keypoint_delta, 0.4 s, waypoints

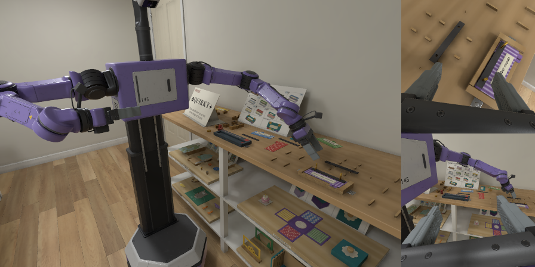R -239 178 693, 71 7 70, 69 -23 -69, 94. L 468 423 842, 52 78 -35, -55 -1 -84, 86. Base. Camera 505, -2 35 94, 100 5 0

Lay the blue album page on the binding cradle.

R500500499 L483491545555518560446518594 B500500500
